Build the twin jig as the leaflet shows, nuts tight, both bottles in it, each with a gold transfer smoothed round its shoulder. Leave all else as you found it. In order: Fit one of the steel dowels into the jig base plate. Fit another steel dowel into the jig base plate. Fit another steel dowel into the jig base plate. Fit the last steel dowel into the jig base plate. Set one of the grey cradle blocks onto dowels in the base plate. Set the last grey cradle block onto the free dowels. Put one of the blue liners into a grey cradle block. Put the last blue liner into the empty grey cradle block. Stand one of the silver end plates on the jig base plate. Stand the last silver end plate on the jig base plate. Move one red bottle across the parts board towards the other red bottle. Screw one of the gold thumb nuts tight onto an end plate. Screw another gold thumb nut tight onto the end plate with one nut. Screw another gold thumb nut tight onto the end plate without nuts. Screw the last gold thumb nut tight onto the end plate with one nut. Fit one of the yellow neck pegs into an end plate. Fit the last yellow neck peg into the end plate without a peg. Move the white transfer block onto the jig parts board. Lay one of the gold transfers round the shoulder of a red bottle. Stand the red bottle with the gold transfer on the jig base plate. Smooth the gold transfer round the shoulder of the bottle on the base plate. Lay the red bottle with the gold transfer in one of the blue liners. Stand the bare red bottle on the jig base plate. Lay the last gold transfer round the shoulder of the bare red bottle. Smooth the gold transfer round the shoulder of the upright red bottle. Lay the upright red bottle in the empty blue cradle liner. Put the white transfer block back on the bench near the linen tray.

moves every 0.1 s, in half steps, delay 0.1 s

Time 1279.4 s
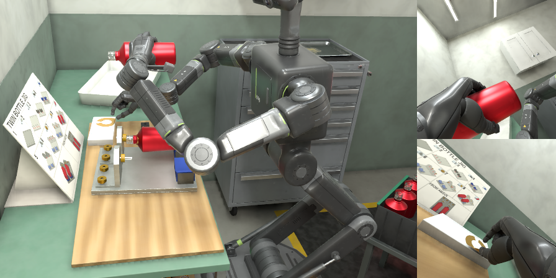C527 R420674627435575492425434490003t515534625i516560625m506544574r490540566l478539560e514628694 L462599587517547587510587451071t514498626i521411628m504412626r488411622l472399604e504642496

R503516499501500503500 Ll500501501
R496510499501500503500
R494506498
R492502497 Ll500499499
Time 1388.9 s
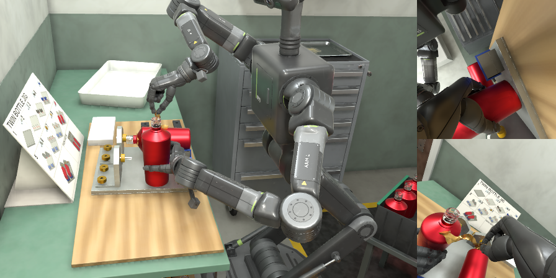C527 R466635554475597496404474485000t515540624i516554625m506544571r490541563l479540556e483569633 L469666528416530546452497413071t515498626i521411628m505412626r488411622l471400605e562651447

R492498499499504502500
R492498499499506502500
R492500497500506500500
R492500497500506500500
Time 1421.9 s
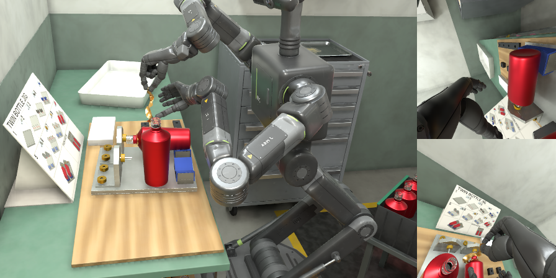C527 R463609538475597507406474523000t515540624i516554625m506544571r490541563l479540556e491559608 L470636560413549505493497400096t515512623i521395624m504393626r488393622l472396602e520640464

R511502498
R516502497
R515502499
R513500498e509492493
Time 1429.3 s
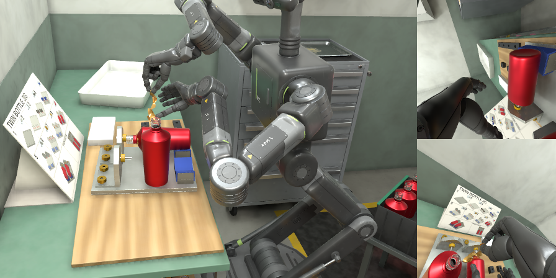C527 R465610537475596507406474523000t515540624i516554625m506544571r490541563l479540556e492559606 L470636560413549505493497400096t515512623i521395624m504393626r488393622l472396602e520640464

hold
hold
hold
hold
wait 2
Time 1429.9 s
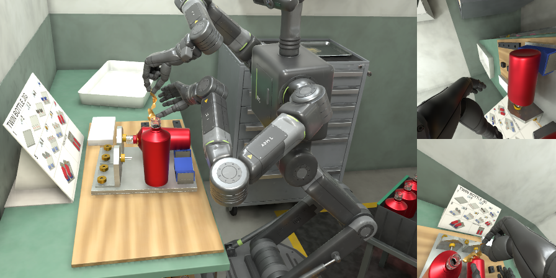C527 R465610537475597507406474523000t515540624i516554625m506544571r490541563l479540556e492559605 L470636560413549505493497400096t515512623i521395624m504393626r488393622l472396602e520640464

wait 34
R501498503500504500500 L497500503500496500500
R499500502500506500500 L491502501500492500500
R500500500500506500500 L487502500499488502500
R500500500500506500500 L485502499499486502500
R500498500500508500500 L485504501500484500500
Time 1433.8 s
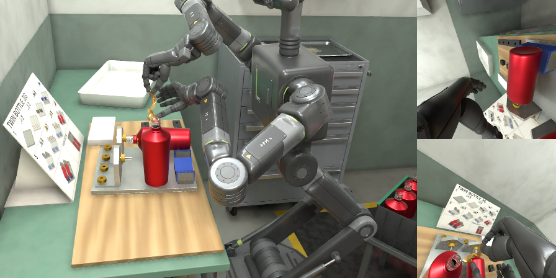C527 R465610536475597508407474527000t515540624i516554625m506544571r490541563l479540556e492559604 L468636559413549499499497400096t515512623i521395624m504393626r488393622l472396602e519642467

R499500502500510500500 L485504501500484500500
R498500499500510500500 L483504500500484500500
R498500499500510500500 L481504499500484500500
R498500499499512502500 L482504498500482500500
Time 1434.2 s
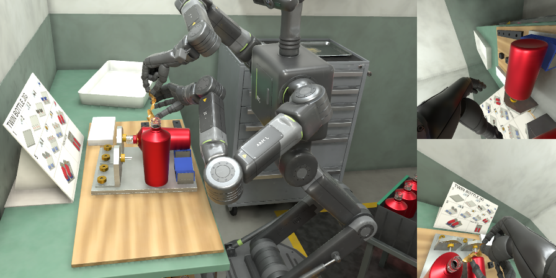C527 R464611536476597510409474533000t515540624i516554625m506544571r490541563l479540556e493560601 L464638558414549489511497401096t515512623i521395624m504393626r488393622l472396602e517643471

R498500499499512502500 L484504498500484500500
R498500499500512500500 L485504499498486499500
R498500499500514500500 L485502501497488501500
R497500497498514499500 L489500502499490502500
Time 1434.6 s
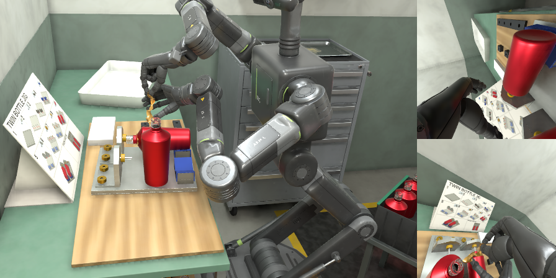C527 R464611535476596512413474541000t515540624i516554625m506544571r490541563l479540556e493561597 L460639557416549479522497403096t515512623i521395624m504393626r488393622l472396602e514644475

R497500497500516500500 L491500501500492500500
R498500499500514500500 L497500501500494500500
R498502499500514500500
R496502499500514500500
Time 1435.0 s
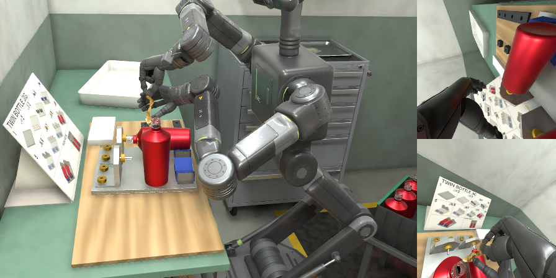C527 R463611535478597514418474550000t515540624i516554625m506544571r490541563l479540556e494563593 L458639557417549474528497404096t515512623i521395624m504393626r488393622l472396602e514645477

R497500497500514500500
R498498499499512502500
R500500500499510502500
R497500501500510500500
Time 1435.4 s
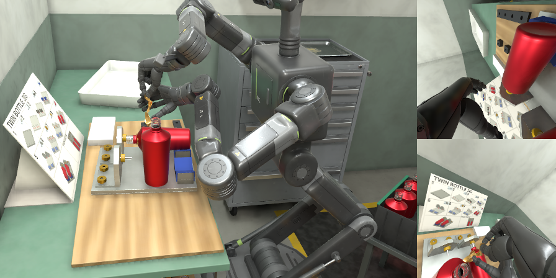C527 R462612534479596516423474558000t515540624i516554625m506544571r490541563l479540556e495564589 L459639557417549474528497404096t515512623i521395624m504393626r488393622l472396602e514645477

R498500499500510500500
R498500499500508500500e509498488
R500500500500506500500e510494489
R499498502500506500500e510496491
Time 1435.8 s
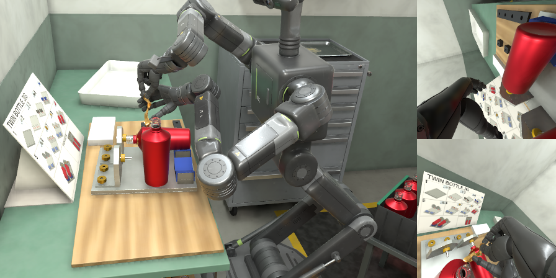C527 R461613533480596517427474563000t515540624i516554625m506544571r490541563l479540556e496564587 L459639557417549474527497404096t515512623i521395624m504393626r488393622l472396602e514644477

R499498502500506500500e507500492
R499498502500506500500e505500491
R502498501e505500493
R502504501500504500500
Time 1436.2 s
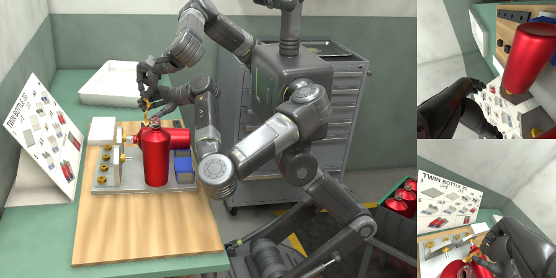C527 R461613533481596518430474566000t515540624i516554625m506544571r490541563l479540556e498564585 L459639557417549475527497404096t515512623i521395624m504393626r488393622l472396602e514645477

R502506501
R500508500
R502510501
R502506501 L501498503
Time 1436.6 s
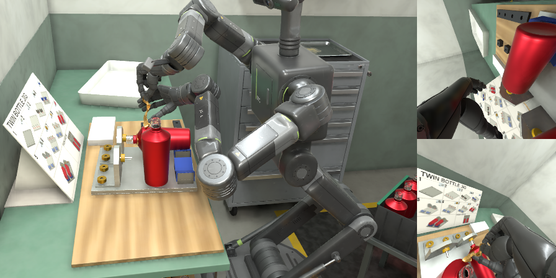C527 R461615533482596519431474567000t515540624i516554625m506544571r490541563l479540556e497566584 L459639557417549474527497404096t515512623i521395624m504393626r488393622l472396602e514645477

hold
hold
hold
hold
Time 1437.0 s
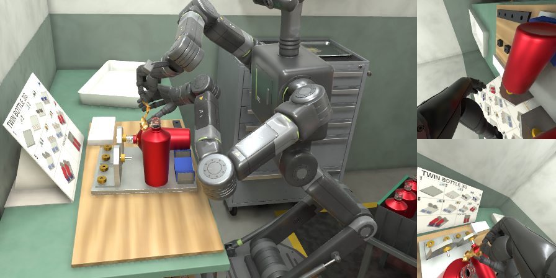C527 R461615532481596519431474567000t515540624i516554625m506544571r490541563l479540556e497566584 L459639557417549475527497404096t515512623i521395624m504393626r488393622l472396602e514645477

hold
hold
hold
hold
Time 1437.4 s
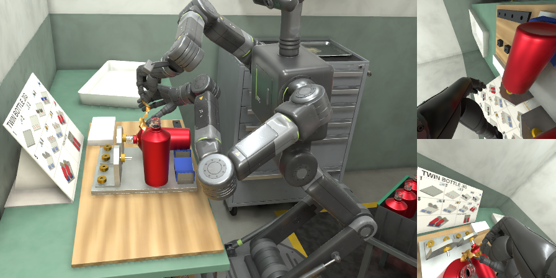C527 R461615532482596519431474567000t515540624i516554625m506544571r490541563l479540556e497566584 L459639557417549474527497404096t515512623i521395624m504393626r488393622l472396602e514645477

hold
hold
hold
hold
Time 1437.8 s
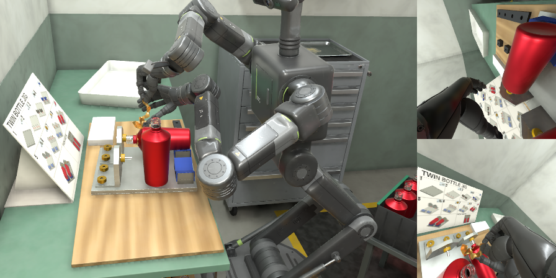C527 R461615532482596519431474567000t515540624i516554625m506544571r490541563l479540556e497566584 L459639557417549474527497404096t515512623i521395624m504393626r488393622l472396602e514645477

hold
hold
hold
hold
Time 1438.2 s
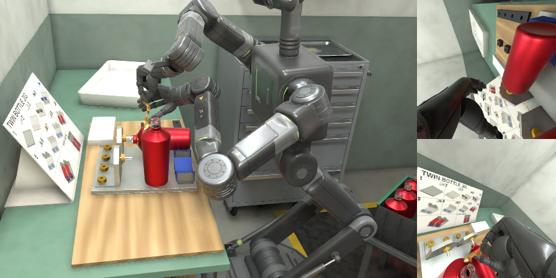C527 R461615532482596519431474567000t515540624i516554625m506544571r490541563l479540556e497566584 L459639557417549474527497404096t515512623i521395624m504393626r488393622l472396602e514645477

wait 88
R503498499 L502494501
R503498497 L500490500500498500500
R504498495 L500486500500496500500
R504496495 L500486500500496500500
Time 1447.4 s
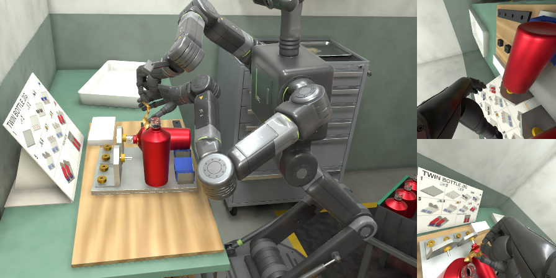C527 R461615532482596519431474567000t515540624i516554625m506544571r490541563l479540556e498566583 L458638556417549474528497404096t515512623i521395624m504393626r488393622l472396602e513644477

R503496497 L502488501500496500500
R503498497 L502488501500496500500
L500488500500496500500
L499490497500496500500
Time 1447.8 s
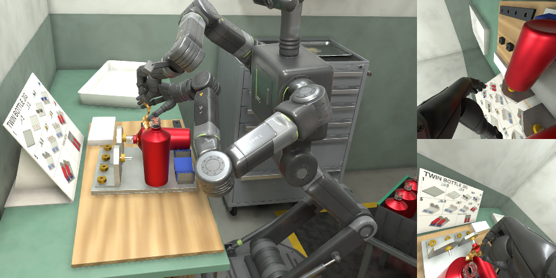C527 R461615530482596519431474567000t515540624i516554625m506544571r490541563l479540556e498567582 L458636556418549471531497405096t515512623i521395624m504393626r488393622l472396602e512643478

hold
L501496503
hold
hold
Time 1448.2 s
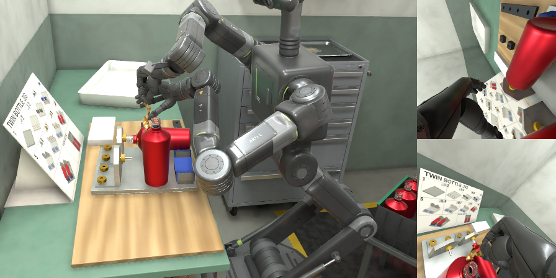C527 R461615530482596519431474567000t515540624i516554625m506544571r490541563l479540556e498567582 L458635555418549470532497405096t515512623i521395624m504393626r488393622l472396602e511642478

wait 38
R504498501497498501500 L501498498500498500500
R504498499497496501500 L498498493500496500500
R503496499500494500500 L496498492497496501500
R503498497500492500500e493506502 L496498492497496501500
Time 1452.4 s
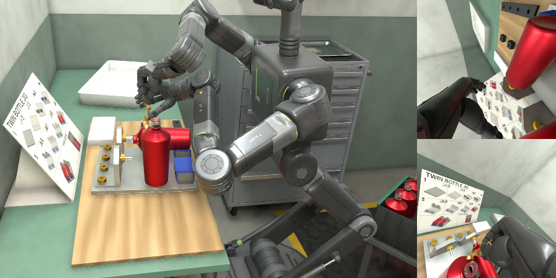C527 R462615530481597517429474566000t515540624i516554625m506544571r490541563l479540556e498566582 L458635554419549469534497406096t515512623i521395624m504393626r488393622l472396602e512642478

R503498497500492500500e490508503 L498498493500494500500
R503500497500492500500e489510507 L498498493
R503498497500490500500e492506505 L498498495500496500500
R504498495500488500500e492506505 L498498495499496502500
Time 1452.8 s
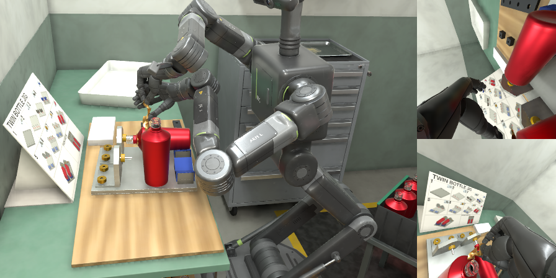C527 R462615529480597517425474561000t515540624i516554625m506544571r490541563l479540556e496568583 L457635552420549466537497407096t515512623i521395624m504393626r488393622l472396602e512642477

R505498493500488500500 L499498497
R505500493498490499500
R505498493498490499500
R504498495499488502500
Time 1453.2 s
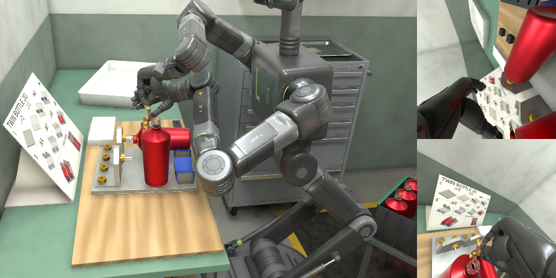C527 R462615527479597515421475555000t515540624i516554625m506544571r490541563l479540556e495568584 L456635551420548465539497408096t515512623i521395624m504393626r488393622l472396602e512642477

R504498495499488502500
R504498495500490500500
R504498495498490499500
R504498495498490499500
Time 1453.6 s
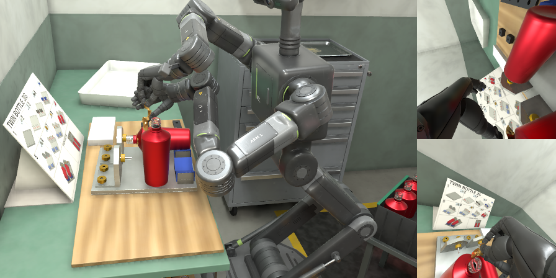C527 R463616525478597513416474548000t515540624i516554625m506544571r490541563l479540556e495568585 L456635551420548465539497408096t515512623i521395624m504393626r488393622l472396602e512642477

R503498497500492500500
R503498497500492500500
R503498497500492500500
R503498499500494500500
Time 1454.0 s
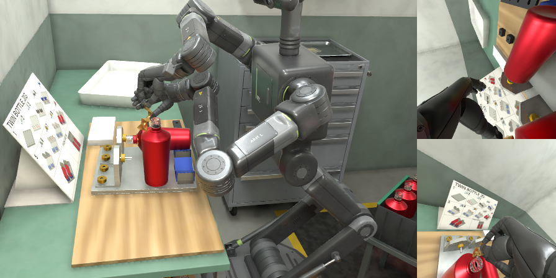C527 R463616523477597511413475543000t515540624i516554625m506544571r490541563l479540556e495567586 L456635551420548465539497408096t515512623i521395624m504393626r488393622l472396602e512642477

R503500499500496500500
R503500499500496500500
hold
hold
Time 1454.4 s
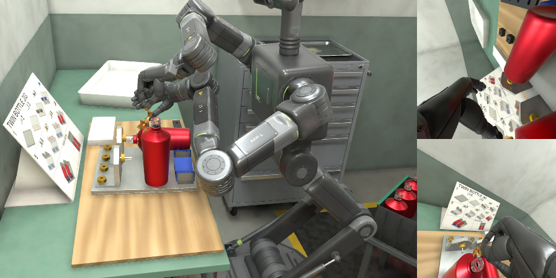C527 R463616523477597511412474540000t515540624i516554625m506544571r490541563l479540556e495567586 L456635551420548465539497408096t515512623i521395624m504393626r488393622l472396602e512642477

hold
hold
hold
hold
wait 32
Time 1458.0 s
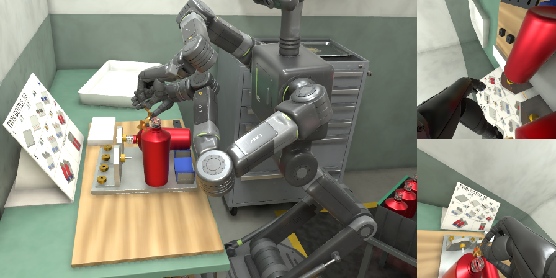C527 R463616523477597510412475540000t515540624i516554625m506544571r490541563l479540556e495567586 L456635551420548465539497408096t515512623i521395624m504393626r488393622l472396602e512642477

R504498501
R506498500499502502500
R507500498
R507500498500504500500
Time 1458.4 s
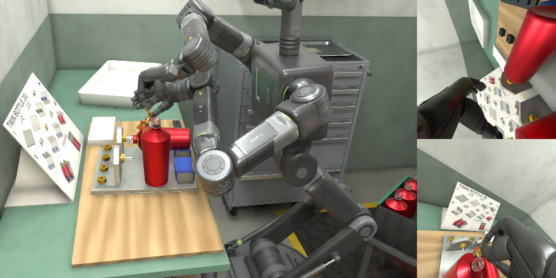C527 R464616522476597510412474541000t515540624i516554625m506544571r490541563l479540556e495568585 L456635551420548465539497408096t515512623i521395624m504393626r488393622l472396602e512642477

R507500498
R507498498
R506498500498502499500
R506500500498504499500
